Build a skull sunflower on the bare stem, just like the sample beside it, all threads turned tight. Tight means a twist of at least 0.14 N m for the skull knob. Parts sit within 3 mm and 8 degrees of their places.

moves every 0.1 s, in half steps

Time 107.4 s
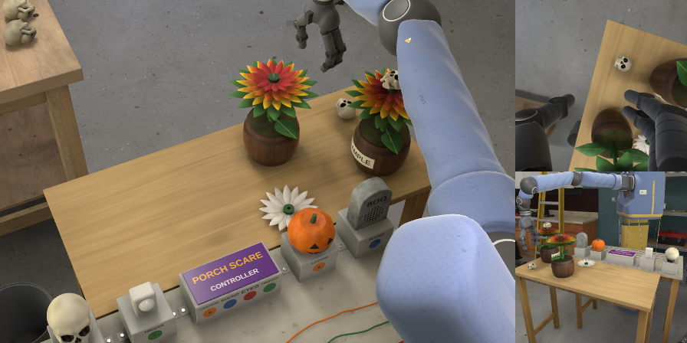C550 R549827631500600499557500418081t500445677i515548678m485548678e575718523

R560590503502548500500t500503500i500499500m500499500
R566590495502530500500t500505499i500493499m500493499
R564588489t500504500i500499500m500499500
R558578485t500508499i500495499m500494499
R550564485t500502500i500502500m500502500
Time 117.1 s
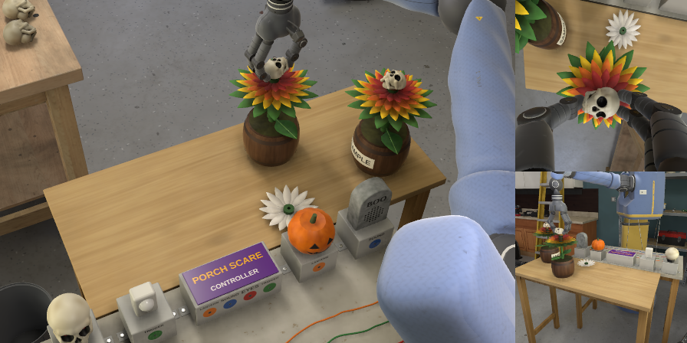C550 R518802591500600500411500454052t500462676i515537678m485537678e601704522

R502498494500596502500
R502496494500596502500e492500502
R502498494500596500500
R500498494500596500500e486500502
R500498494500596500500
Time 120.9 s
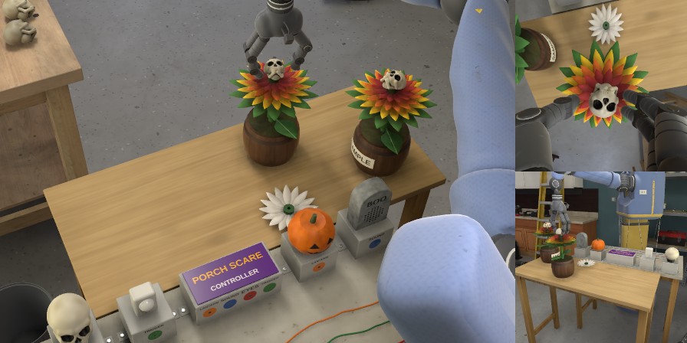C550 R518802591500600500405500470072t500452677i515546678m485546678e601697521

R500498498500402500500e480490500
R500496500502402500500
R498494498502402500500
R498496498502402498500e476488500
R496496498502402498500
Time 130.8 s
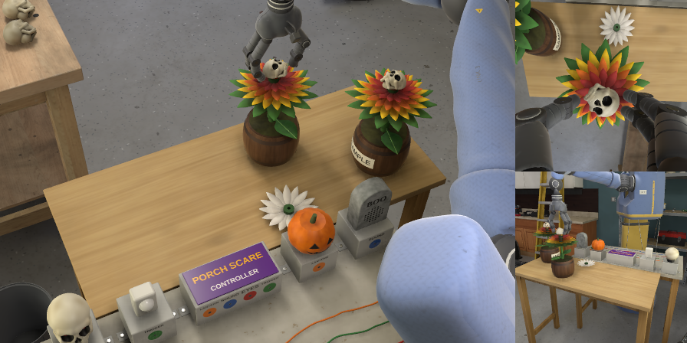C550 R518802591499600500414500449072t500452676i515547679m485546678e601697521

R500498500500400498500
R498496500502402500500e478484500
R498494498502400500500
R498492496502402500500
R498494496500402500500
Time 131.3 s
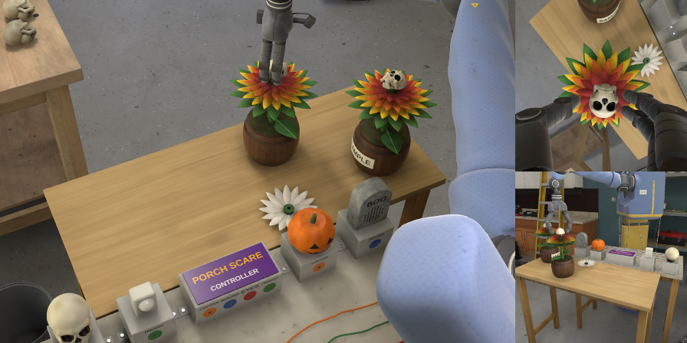C550 R518802592500600500487500401072t500452676i515547679m485546678e599693520

R498496498500402500500e476486498
R498498498502400498500
R496496494502402498500
R498494494500402500500e480484498
R500496494500400500500
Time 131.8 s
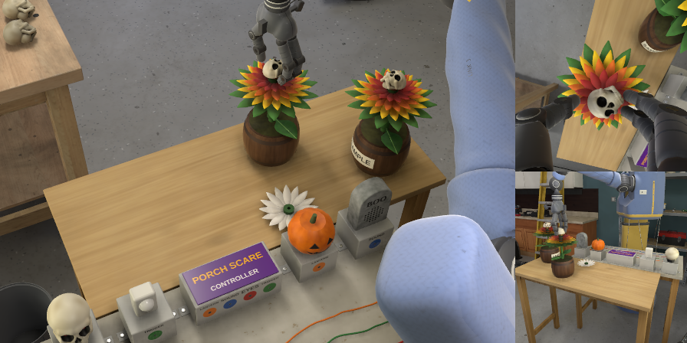C550 R517802592500600500572500430072t500452676i515547679m485546678e596688519

R500494494502402500500
R500496494502402500500e488504502
R498496494500402500500
R500498492500402500500
R500494492500400500500
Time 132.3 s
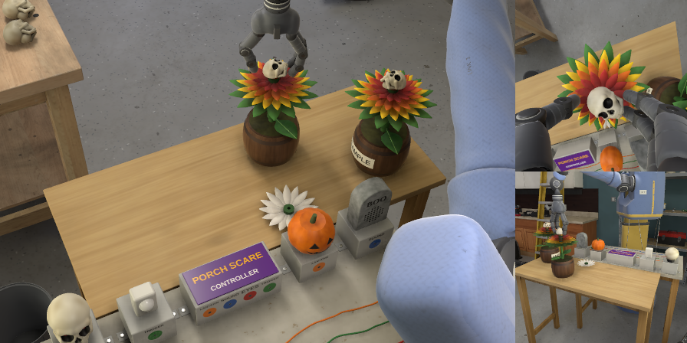C550 R517802591500600500599500514072t500452676i515547679m485546678e595685519

R502496492500412500500
R502496494502450500500
R502496496502484500500
hold
hold
Rt500505500i500495500m500495500
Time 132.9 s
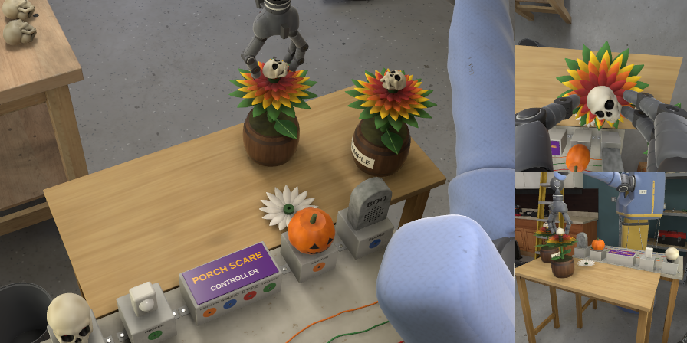C550 R517802591500600500589500545072t500452676i515547679m485546678e596685519

hold
Rt500505500i500495500m500495500
Rt500505500i500495500m500500499
Rt500505500i500494500m500501500
Rt500505500i500494500
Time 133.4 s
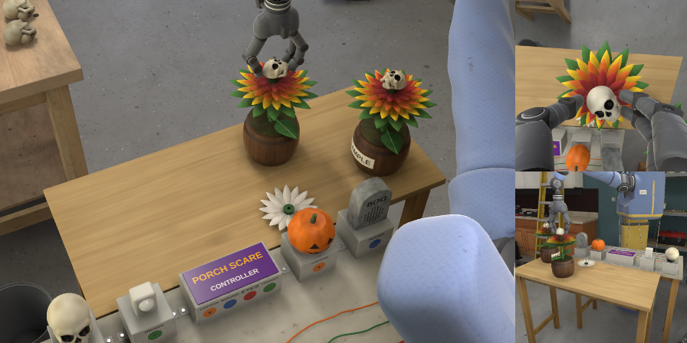C550 R517802591500600500590500545059t500460677i515539679m485544678e596685519

Rt500505500i500494499
Rt500505500i500494499
Rt500505500i500494500
Rt500505500i500495500
Rt500505500i500495500
Rt500502499i500499499m500498499
Rt500505499i500497499m500495500
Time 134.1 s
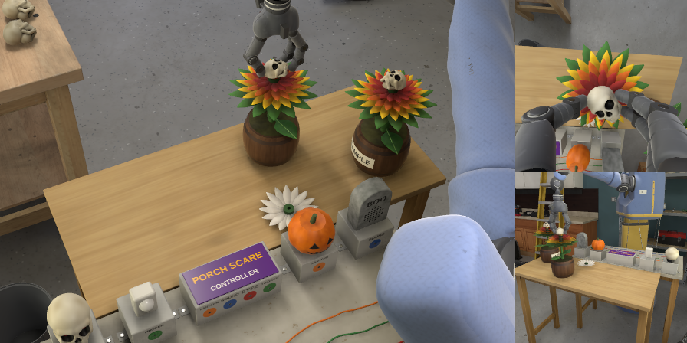C550 R517802590500600500590500545050t500466677i515533678m485544678e596685519

Rt500508498i500494498m500493499
R502496496500506500500e488522508
R500496496500528500500t500508498i500493499m500494499e492528508
R500496498500552500500t500508498
R502496498500576500500
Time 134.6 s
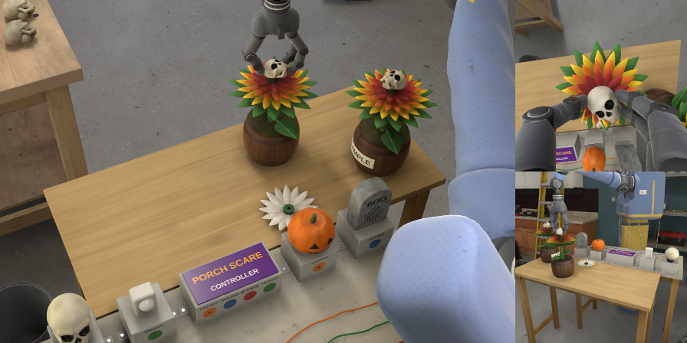C550 R517802591500600500598500519048t500467677i515532678m485543678e597689519

R500496498500592500500
R502498498500598502500
R502496500500600502500e490520506
R502496498498600502500
R502498498498600500500
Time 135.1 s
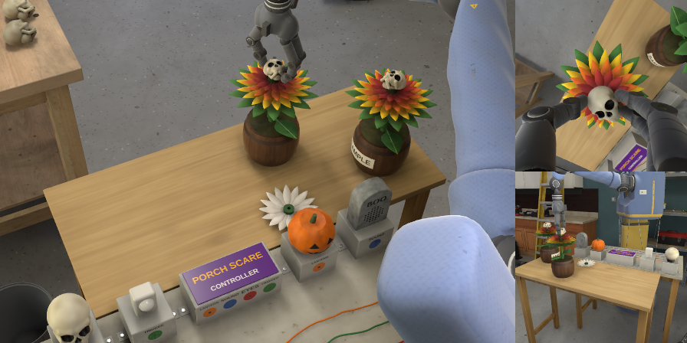C550 R517802591500600500575500434048t500468677i515532678m485543678e598694521

R502498498500600500500
R502498498500598500500e492518504
R502498498500598502500
R502498498500598502500e492514504
R502498498500600500500
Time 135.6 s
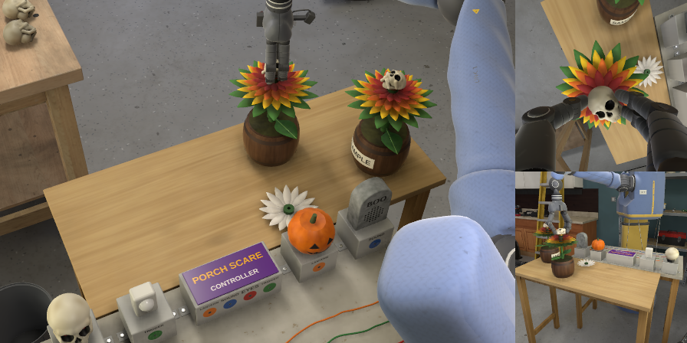C550 R518802592500600500494500400048t500468676i515532678m485544678e599698521

R502498496500600500500
R502498496500600502500
R502498496500600502500e498512502
R502498496500600500500
R500498496500598500500
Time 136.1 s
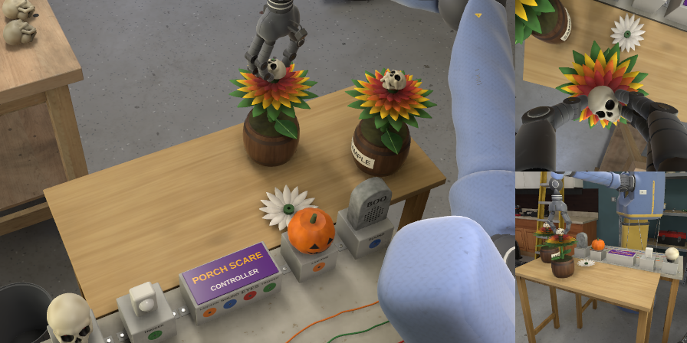C550 R518802591500600500416500445048t500468676i515532678m485544678e600701522

R500498496500598500500
R502498496500596500500e494512502
R500498496502596500500
R500498496502596500500e496502500
R500498496500596502500
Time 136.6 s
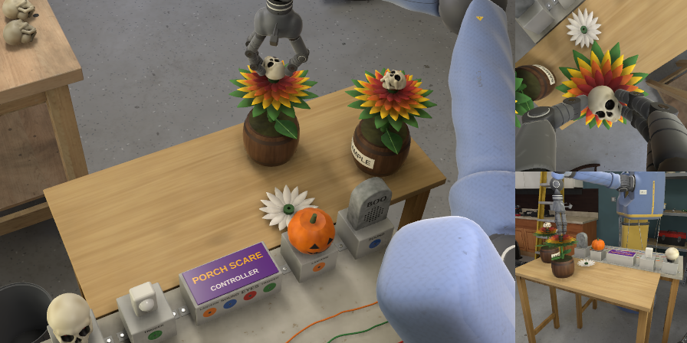C550 R518802590500600500405500531048t500468676i515532678m485543678e601703522

R500498496500596502500e492504502
R500498496500596500500
R500498496500594500500e488504502
R500498496500596500500e490498500
R500498496500596500500
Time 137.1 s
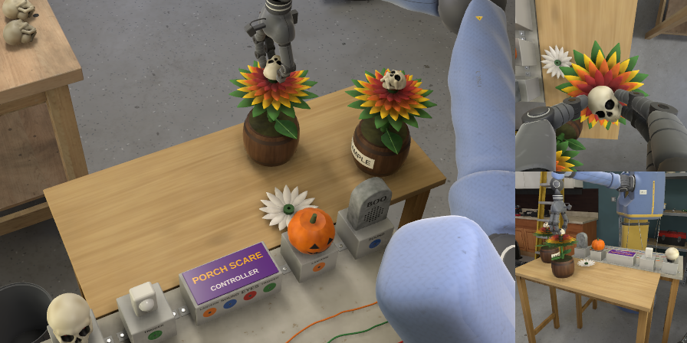C550 R518802590500600500463500593048t500468676i515532678m485543678e601703522

R500498496500578500500e488506502
R502498496502540500500
R504498496502512500500
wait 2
R504498496500498500500t500504499i500496499m500497500
Rt500501500i500499500m500499500
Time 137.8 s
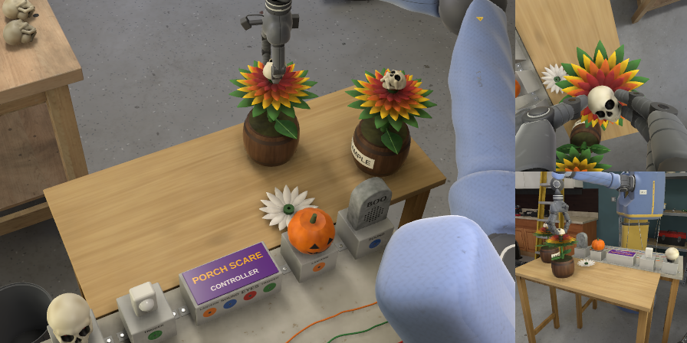C550 R517802590500600500490500599048t500467676i515532678m485544678e602704522

Rt500499500i500501500m500501500
Rt500497500i500503500m500503500
Rt500496500i500504500m500504500
Rt500489500i500511500m500508500
Rt500487500i500515500m500509500
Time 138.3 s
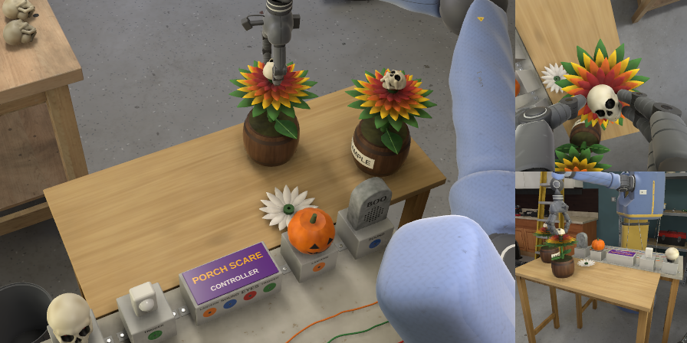C550 R518803590500600500490500599062t500460677i515539678m485549678e602704522

R500496496i500514500m500504500
Ri500506500m500499500
Rm500495500
R500496496500490500500i500498500m500494500
R502496496500468500500
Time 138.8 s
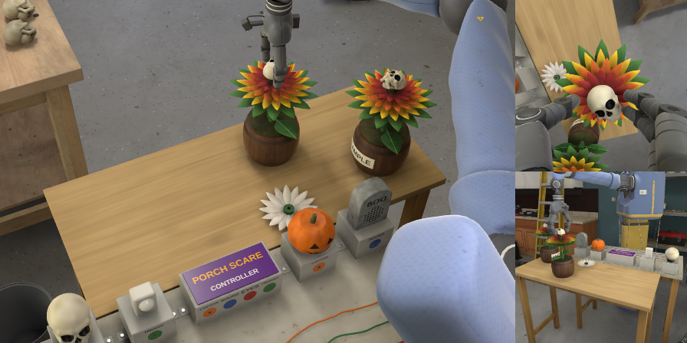C550 R518803590500600500483500599074t500452677i515548678m485548678e602704522

R502496498500442500500e488494500
R504496498500420500500
R504494498502406500500
R504496498502402500500e488490500
R502496498502402500500
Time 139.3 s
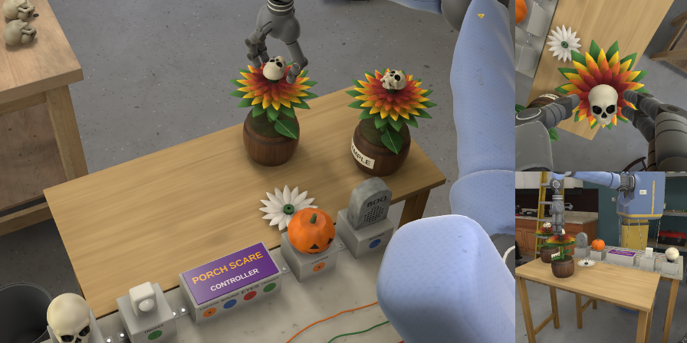C550 R518803590499600500418499558073t500452677i515547678m485547678e602701522

R502494498500400498500
R502496500500400498500
R500496500502402500500e480490502
R502496500502402500500
R502494498500400500500
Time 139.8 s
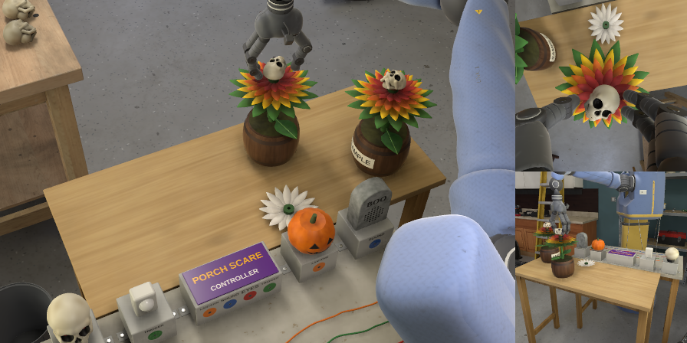C550 R519802591500600500405500470073t500452677i515547678m485547678e601698521

R500496498500400500500e480490500
R498496500502402500500
R498496498502402500500
R498494498502402498500e476486500
R498496498502402498500
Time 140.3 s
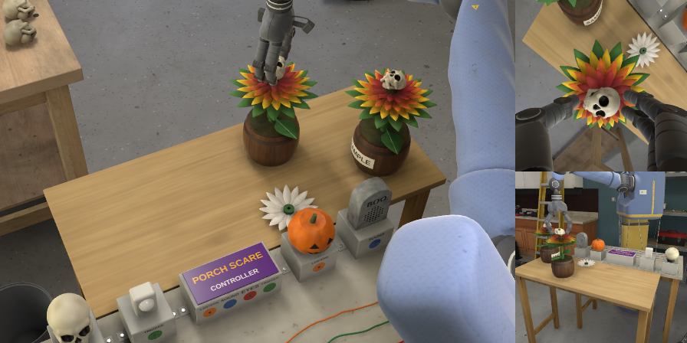C550 R518802592500600500466500406073t500452677i515547678m485547678e599694521

R498494496500402500500
R498496496500400500500e482488498
R498496498502400500500
R498496496502402500500
R498494494500402500500e478484498
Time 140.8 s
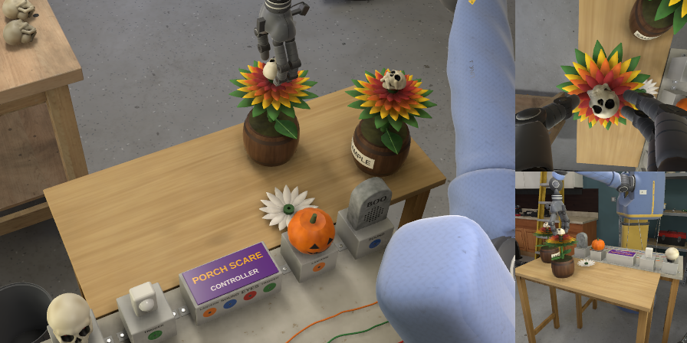C550 R517803592499600500554500416073t500452677i515547678m485547678e597690520

R500496494500400498500
R498494494502402500500
R500496494502402500500
R502496494502402500500
R500496492500400500500
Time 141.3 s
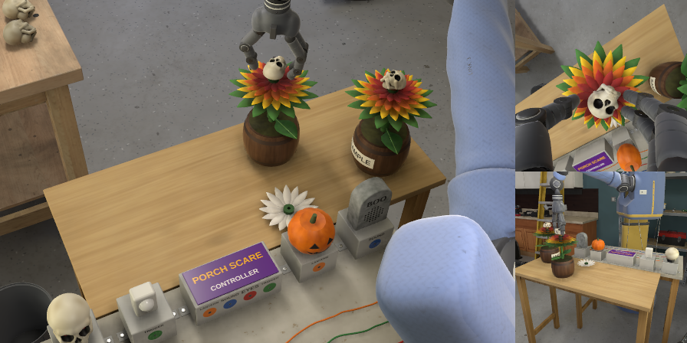C550 R517803591499600500600501492073t500452677i515547678m485547678e596685519

R502496492500402498500
R500496494500408498500
R500496494500442500500
R502496496500478500500
hold
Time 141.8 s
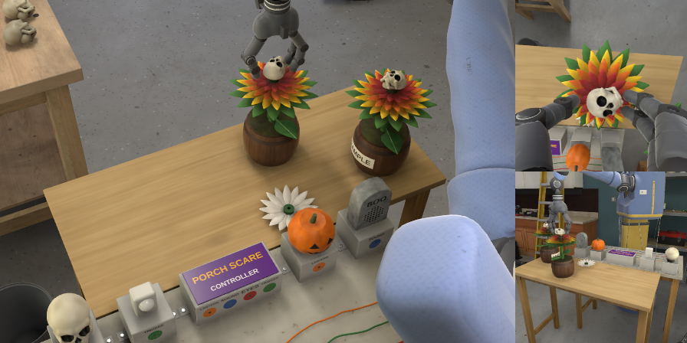C550 R517803591500600500589500545073t500452677i515547678m485547678e596685519

hold
R500496496t500504500i500496500m500496500
Rt500505500i500495500m500495500
Rt500505500i500495500m500495500
Rt500505500i500495500m500495500
Rt500505500i500495500m500495500
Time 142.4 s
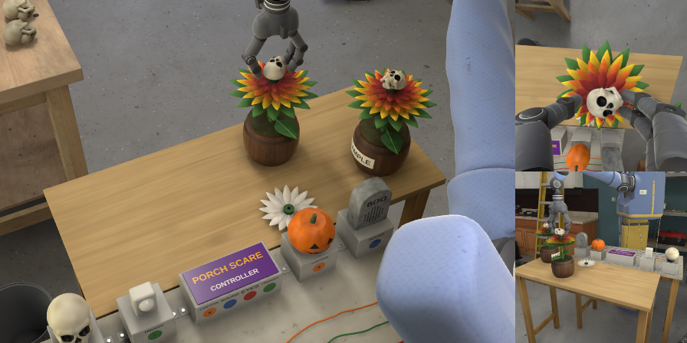C550 R517803591500600500590500545063t500457677i515542678m485542678e595685519

Rt500505500i500495500m500495500
Rt500505500i500499500m500495500
Rt500505500m500495500
Rt500505500i500501500m500500499
Rt500505500m500501500
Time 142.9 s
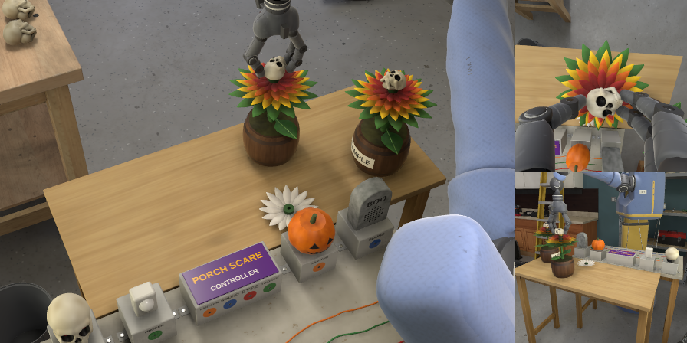C550 R517803591500600500590500544053t500464677i515541678m485538678e595685519

Rt500501499i500498499m500498499
Rt500503499i500495499m500494499
Rt500506498i500492498m500491498
Ri500492499m500491499
R500496496500504500500t500507498e494516504
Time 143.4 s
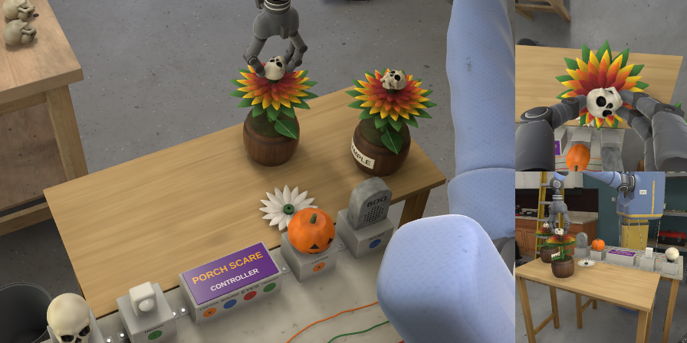C550 R517803591500600500590500544050t500465676i515539678m485537678e596685519

R500494496500524500500m500493499e500528506
R500496496500548500500
R500496496500572500500
R500496498500590502500
R500496498500598502500e494522506
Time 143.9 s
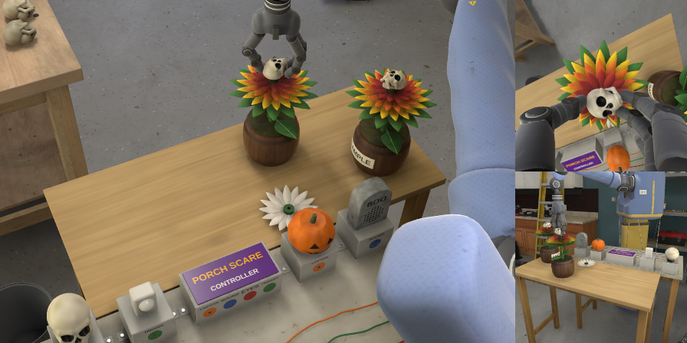C550 R517803591500600500599500487050t500466676i515539678m485537678e598691520

R500496498500600500500
R500496498500600500500
R500496498500600502500
R502496498500600502500e494516504
R502496498500600500500
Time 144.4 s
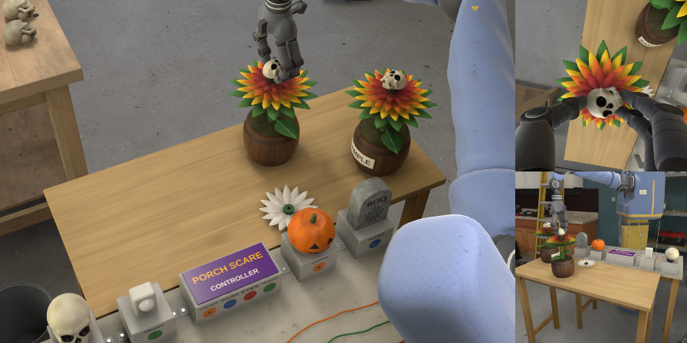C550 R517803591500600500550500413050t500466676i515539678m485537678e599695521

R502496498500600500500
R502496498500600500500
R502498498500600500500e494514502
R502498498502600502500
R502496496502600500500
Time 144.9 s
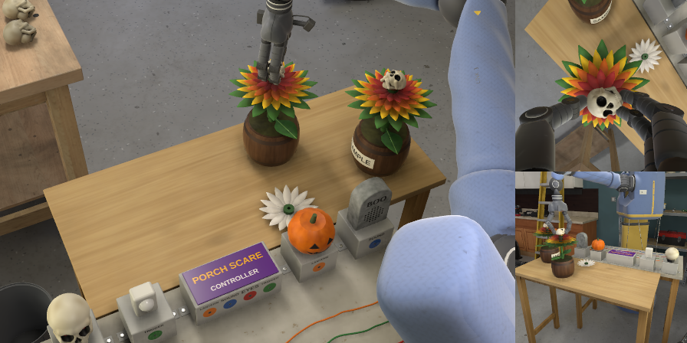C550 R518803591500600500461500408050t500466676i515540678m485537678e600699521

R504498496500600500500
R502498496500600500500e492510502
R502498496500600502500
R502498496500600500500
R502498496500598500500
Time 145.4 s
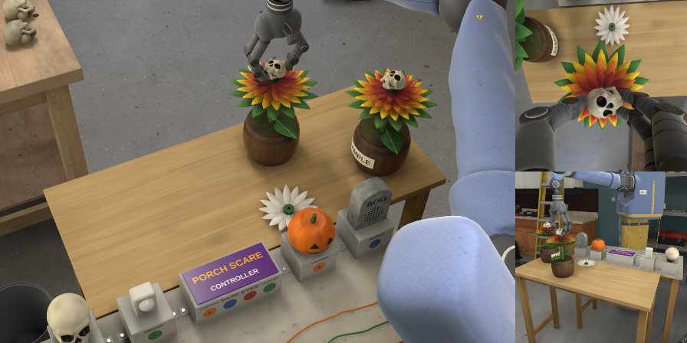C550 R518803591500600500403500475050t500466676i515539678m485536678e601702522

R502498496500596500500e492510502
R502498494500596500500
R502498494500596500500e490506502
R502498494500596500500e488502502
R502498494500596500500e492500500
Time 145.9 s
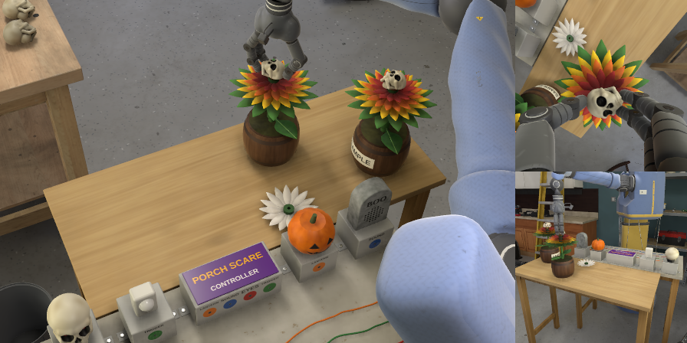C550 R518803590500600500419500559050t500466676i515539678m485536678e602703522

R500498494500596502500
R500498494500594502500e490504502
R500498494500594500500
R500498494500584500500e486500502
R502498496500550500500
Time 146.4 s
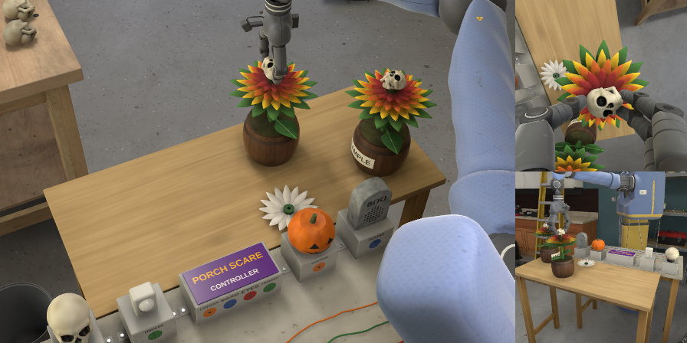C550 R517803590500600501487499599050t500466676i515540678m485536678e602704522

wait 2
Rt500505499m500494499
Rt500502500i500497500m500497500
R502498494t500499500i500501500m500501500
Rt500498500i500502500m500502500
Rt500497500i500503500m500503500
Rt500496500i500504500m500504500
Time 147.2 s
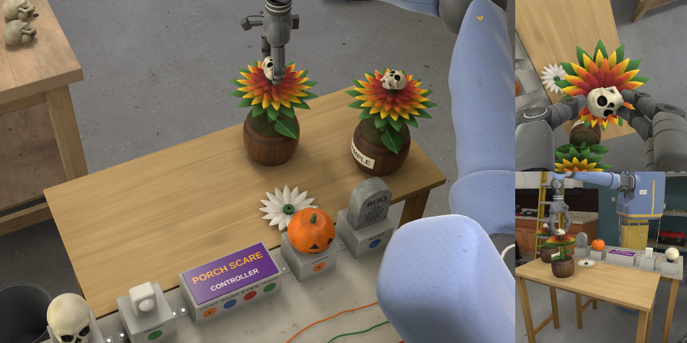C550 R518803590500600501490499599054t500464676i515542678m485539678e602703522

Rt500489500i500508500m500509500
Ri500508500m500507500
Rt500492501i500503500
Ri500499500
Ri500497500
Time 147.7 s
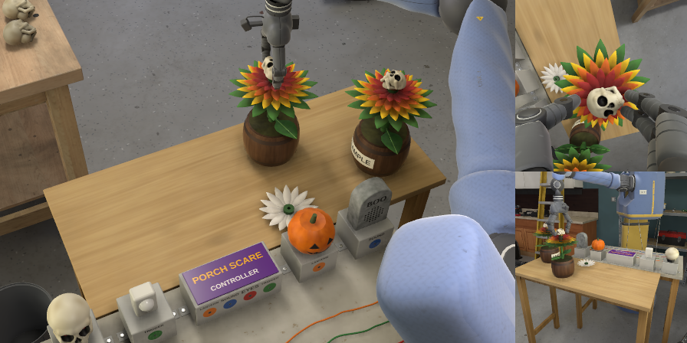C550 R518803590500600500489500599072t500453677i515549678m485546678e602703522

R502494496500484500500t500499500e486490500
R502494498500460500500e484478498
R502494498500434500500
R502496496500414500500
R504496498500406500500e488494500
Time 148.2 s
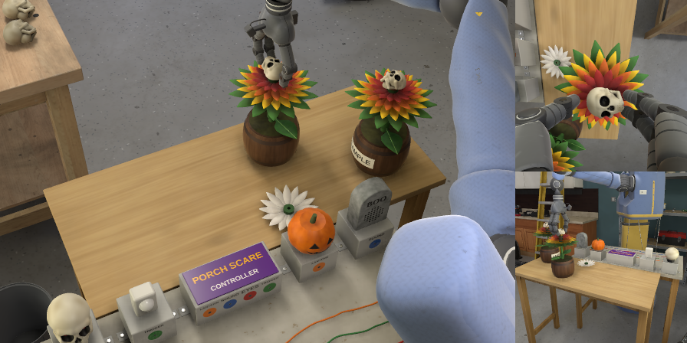C550 R518803590500600500448500585072t500452677i515547678m485546678e601700521

R504496500502402500500
R504496498502404500500
R504496498500408498500e484488498
R502496498500410498500
R500494500500410500500
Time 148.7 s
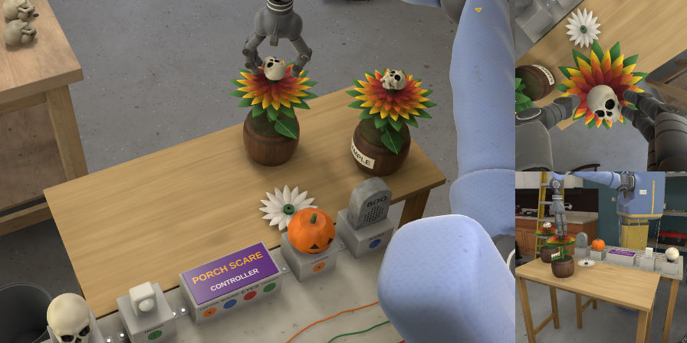C550 R518803591500600500401500514072t500452677i515547678m485546678e600696521

R502496500500408500500
R500496500502404500500
R500496498502402500500
R500496498502402500500
R498494498502402498500e476488500
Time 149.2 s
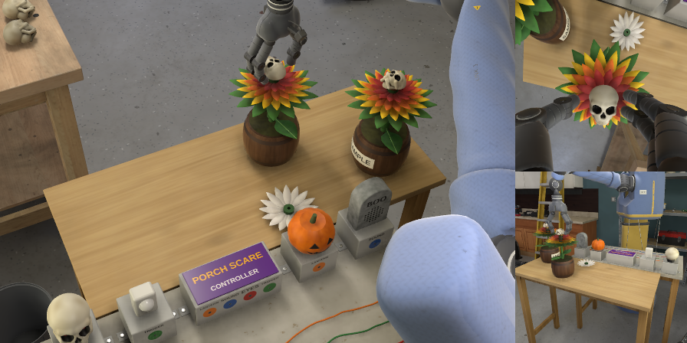C550 R518803591499600500426500432072t500452677i515547678m485546678e600695521

R498496498500402498500
R498494498500402500500e478484498
R500496498500402500500
R498494496502400500500
R498496496502398500500e478484498
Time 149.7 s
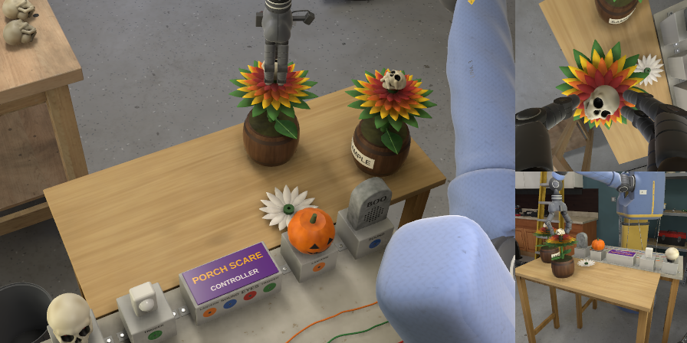C550 R517803592500600500509500400072t500452677i515547678m485546678e597690520

R500496496502400500500
R498494496502402500500
R498496494500402498500
R498496494500402498500
R498496494500402500500
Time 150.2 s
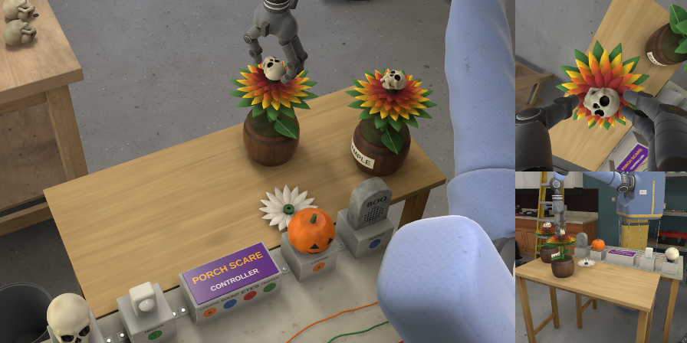C550 R517803591500600500585500448072t500452677i515547678m485546678e595686519

R502496494500404500500
R502496492502402500500
R500496492502402500500
R500496494500412500500
R500496496500446500500
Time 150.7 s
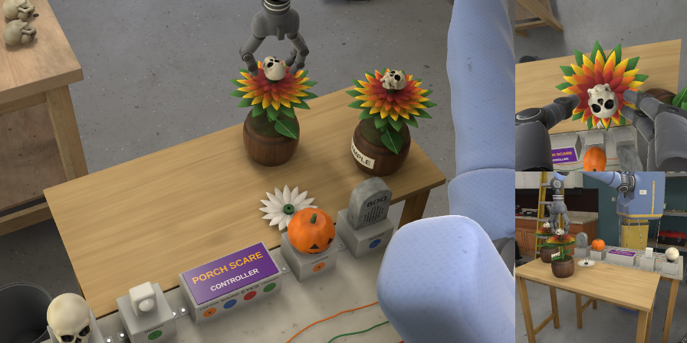C550 R517803591500600500595500532072t500452677i515547678m485546678e596686519

R502496496
hold
R502496496
Rt500505500i500495500m500495500
hold
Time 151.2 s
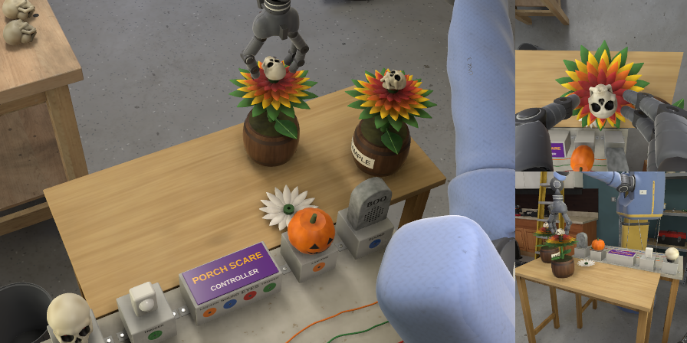C550 R517803591500600500592500540071t500452677i515546678m485546678e596686519

Rt500505500i500495500m500495500
Rt500505500i500495500m500495500
Rt500505500i500495500m500495500
Rt500505500i500495500m500495500
Rt500505500i500495500m500495500
